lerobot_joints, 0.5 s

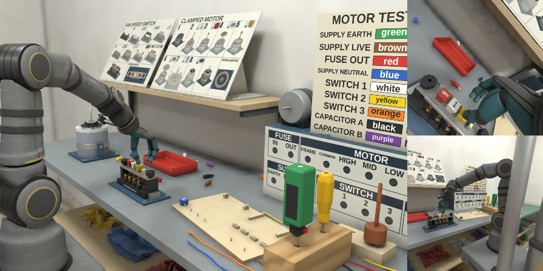R joints -13 -2 18 119 -32 35 54, 436 180 100, 0 1 -100, 100 0 0, 25, tips 12 20 105, 20 57 105, 6 57 105. Torso joints 413. Base. Camera -135 -810 442, 61 76 -23, 78 -63 0
{"j1.pos": -12.8, "j2.pos": -1.9, "j3.pos": 18.3, "j4.pos": 118.6, "j5.pos": -31.9, "j6.pos": 34.5, "j7.pos": 53.5, "grip.pos": 31, "thumb_x.pos": 11.9, "thumb_y.pos": 19.9, "thumb_z.pos": 104.6, "index_x.pos": 19.8, "index_y.pos": 57.3, "index_z.pos": 105.2, "middle_x.pos": 5.7, "middle_y.pos": 57.3, "middle_z.pos": 105.1, "t1.pos": 413.1, "forward.pos": 0.0, "left.pos": 0.0, "turn_left.pos": 0.0}

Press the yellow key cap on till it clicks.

{"j1.pos": -12.8, "j2.pos": -2.6, "j3.pos": 18.3, "j4.pos": 118.4, "j5.pos": -31.1, "j6.pos": 35.3, "j7.pos": 52.5, "grip.pos": 29, "thumb_x.pos": 14.0, "thumb_y.pos": 21.9, "thumb_z.pos": 104.2, "index_x.pos": 19.8, "index_y.pos": 57.2, "index_z.pos": 105.2, "middle_x.pos": 5.7, "middle_y.pos": 57.2, "middle_z.pos": 105.2, "t1.pos": 411.9, "forward.pos": -0.1, "left.pos": -0.1, "turn_left.pos": 0.0}
